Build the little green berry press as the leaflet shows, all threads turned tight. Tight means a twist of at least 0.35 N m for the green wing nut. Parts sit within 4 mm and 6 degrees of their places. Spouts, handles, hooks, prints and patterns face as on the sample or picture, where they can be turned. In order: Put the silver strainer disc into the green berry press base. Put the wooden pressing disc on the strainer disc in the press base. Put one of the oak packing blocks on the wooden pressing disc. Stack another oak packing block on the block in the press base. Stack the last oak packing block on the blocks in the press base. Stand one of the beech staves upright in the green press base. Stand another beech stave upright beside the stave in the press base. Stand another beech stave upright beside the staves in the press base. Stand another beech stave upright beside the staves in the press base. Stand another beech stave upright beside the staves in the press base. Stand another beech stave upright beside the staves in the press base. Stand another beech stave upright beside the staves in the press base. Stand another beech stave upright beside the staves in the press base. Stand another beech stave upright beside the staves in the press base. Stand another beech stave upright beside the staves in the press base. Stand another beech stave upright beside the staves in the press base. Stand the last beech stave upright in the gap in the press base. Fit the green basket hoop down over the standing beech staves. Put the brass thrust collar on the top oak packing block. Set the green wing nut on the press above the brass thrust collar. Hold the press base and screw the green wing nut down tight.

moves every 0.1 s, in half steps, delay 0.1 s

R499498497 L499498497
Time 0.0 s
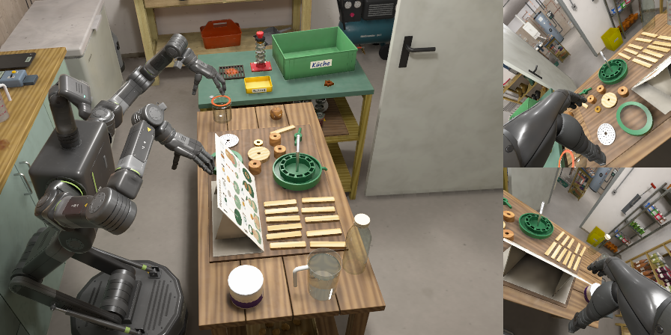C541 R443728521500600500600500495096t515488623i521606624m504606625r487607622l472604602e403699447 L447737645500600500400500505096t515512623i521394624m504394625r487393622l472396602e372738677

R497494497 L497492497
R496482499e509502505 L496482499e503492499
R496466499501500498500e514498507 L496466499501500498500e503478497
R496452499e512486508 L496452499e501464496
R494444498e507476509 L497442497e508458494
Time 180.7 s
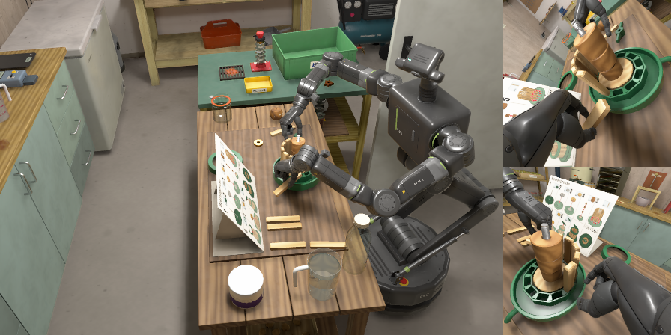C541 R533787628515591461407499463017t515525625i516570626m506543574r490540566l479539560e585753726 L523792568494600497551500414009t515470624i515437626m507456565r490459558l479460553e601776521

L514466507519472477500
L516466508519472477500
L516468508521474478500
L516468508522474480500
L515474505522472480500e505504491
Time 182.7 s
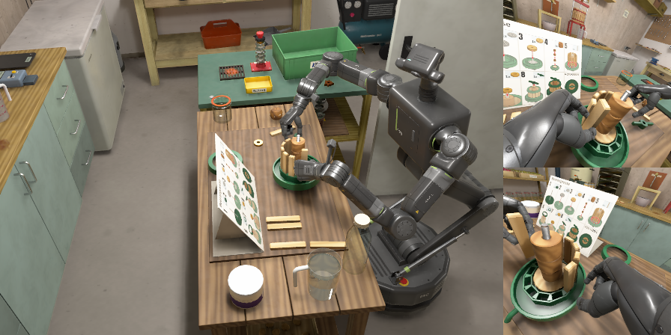C541 R533787628515591461407499463017t515525625i516570626m506543574r490540566l479539560e585753726 L539779579505556582600500494009t515470624i515436626m507456565r490459558l479460553e620803518

L503512510519482500500t502492498r499499500l500499500
L488514509513490500500
L482514508506496500500
L481510506502498501500
L489506502
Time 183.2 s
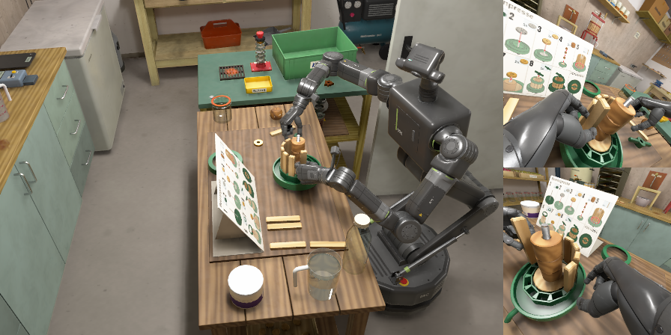C541 R533787628515591461407499463017t515525625i516570626m506543574r490540566l479539560e585753725 L538782582494543590600500507009t516471625i515437626m507456565r490458558l478459553e626810523

L496500501
hold
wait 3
L503500499
L503502499
L501506496
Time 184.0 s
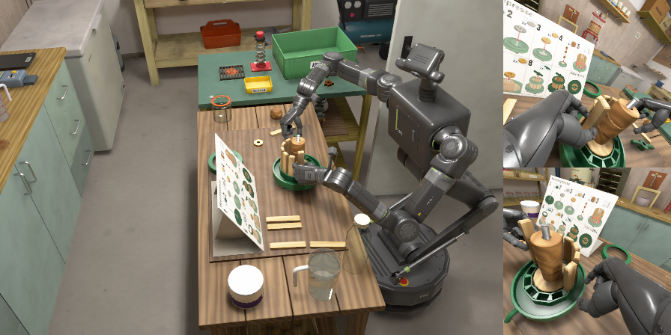C541 R533787628515591461407499463017t515525625i516570626m506543574r490540566l479539560e585753725 L536783582493543590600500508009t516471625i515437626m507456565r490458558l478459553e625810524

L501508496499500502500
L501510496
L503508499
L503506499
L503504499
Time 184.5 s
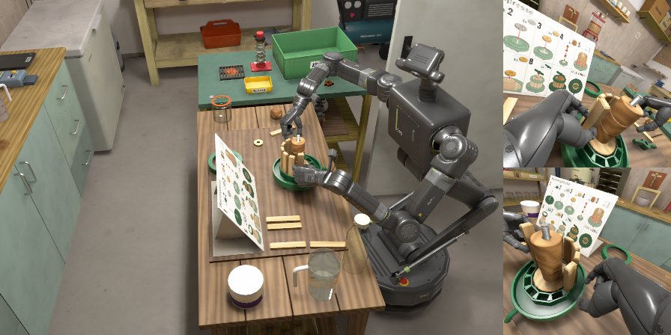C541 R533787628515591461407499463017t515525625i516570626m506543574r490540566l479539560e585753725 L536785582493544590600501508009t516471625i515437626m507456565r490458558l478459553e626811524

hold
hold
Lt500491498
hold
hold
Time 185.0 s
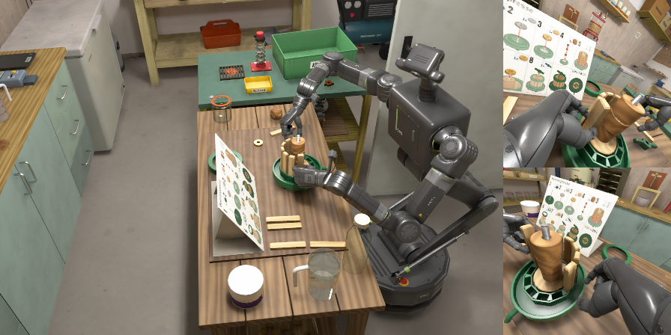C541 R533787628515591461407499463017t515525625i516570626m506543574r490540566l479539560e585753725 L536786582493544590600501508009t516471625i515437626m507456565r490458558l478459553e627812524

L502500501
L502504501497500501500
L503510503494500500500
L503514503492500499500
L502516505492500499500
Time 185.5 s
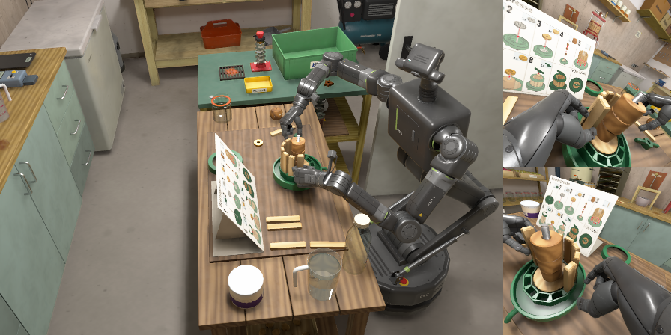C541 R533787628515591461407499463017t515525625i516570626m506543574r490540566l479539560e585753725 L536788582493545589600501508009t515471625i515437626m507456565r490458558l478459553e627812524

L501518504492500499500
L501514503494500500500
L502508501496500501500
hold
hold
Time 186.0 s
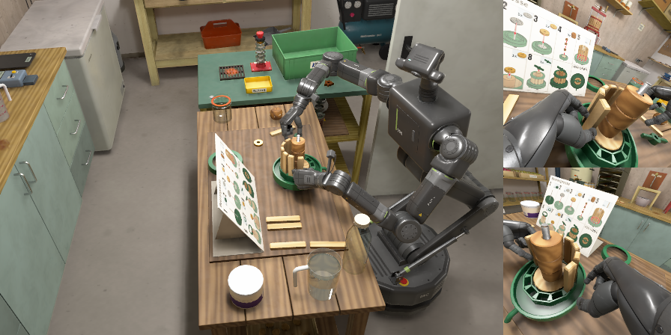C541 R533787628515591461407499463017t515525625i516570626m506543574r490540566l479539560e585753725 L536792583493551586600501508009t515471625i515437626m507456565r490458558l478459553e627812524

Lt500490498i502511497r500499499
Lt500488497i502512496m500499499l500500499
Lt500487497i502514496r500499498
Lt500485496i502515495m500499499l500500499
Lt500483495i502516495m500500499
Lt501483495
hold
Lt500492498i501509498
Lt500501500i500501500
Li500499500
Lt500501500i500498500
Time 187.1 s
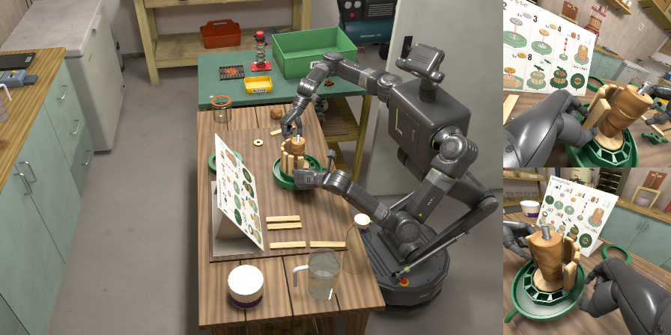C541 R533787628515591461407499463017t515525625i516570626m506543574r490540566l479539560e585753725 L536792583493551586600501508010t516471625i515437626m507455563r490457556l478459552e627812524

Lt500501500i500497500
Lt500502500i500496500
Lt499505499i499492499m500501504r500501502l500500502
Li499491499r500502506l501503503
Lt500501500i499491500m500502505r500501505l501502505
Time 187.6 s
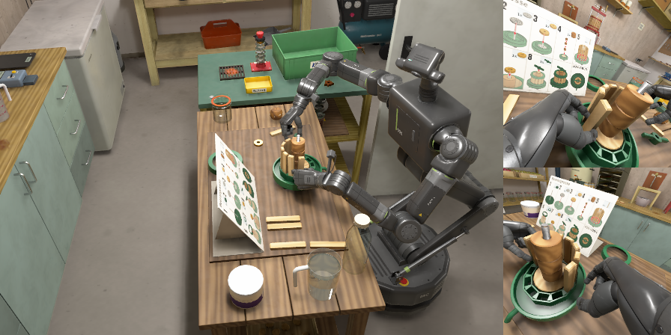C541 R533787628515591461407499463017t515525625i516570626m506543574r490540566l479539560e585753725 L536792583493551586600501508014t515475625i516436625m507455564r490458557l478459552e627812524

Lt500498500i499491501m500500506l500501502
L499496496i499491501r500500502l500500502
L501496492i499490502m499500505r500500502l501500502
L500492481i499490502m499500502l501500502
L501486466500498500500i499490502m500500502r500500502l501500502
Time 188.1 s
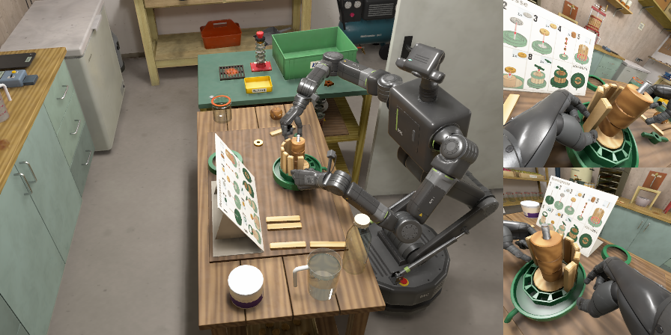C541 R533787628515591461407499463017t515525625i516570626m506543574r490540566l479539560e585753725 L537792583493551586600501507016t515475624i516433624m506457573r490459563l479461557e627812523

L502482452498494499500i499492501r500500502l500500502
L502482446496490501500i500501500m500500501
L501488443492482499500i500506500r500501501
L497496442488472498500r500501501
L495504443486466497500i500505499
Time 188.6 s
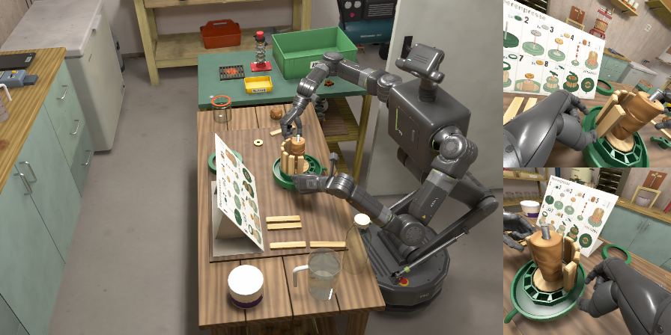C541 R533787628515591461407499463017t515525625i516570626m506543574r490540566l479539560e585753725 L536789570486554583599501517018t515475624i515428626m506457574r490459566l478461559e629810517

L494508445485464495500
L492508446485462495500
L492508446485462495500
L492510446486462493500
L492510446486462491500
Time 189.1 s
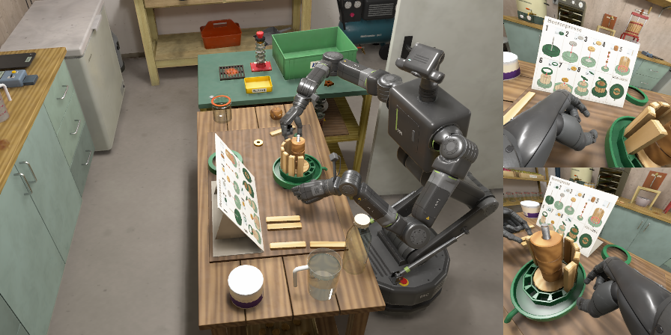C541 R533787628515591461407499463017t515525625i516570626m506543574r490540566l479539560e585753726 L533792558466564569590501544016t515475624i515431625m506457574r490460566l478461559e631810515

L489508447487462489500
L489510447487462489500
L489510447487462489500
L489510447488462487500
L487508447488462487500
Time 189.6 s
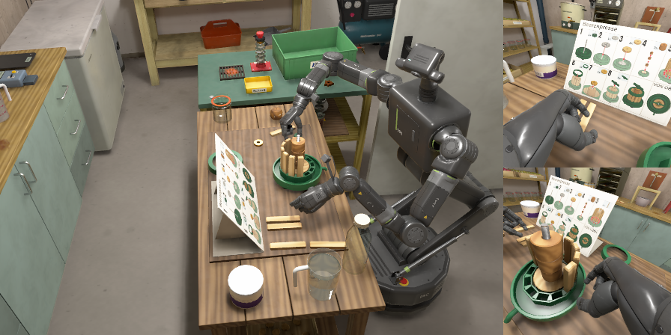C541 R533787628515591461407499463017t515525625i516570626m506543574r490540566l479539560e585753726 L529795544453575547571500571016t515475624i515431625m506457574r490460566l478461559e628808516

L487510447490462486500
L487510447490462486500
L488510445493462485500
L487510447493462485500
L487510447493462485500
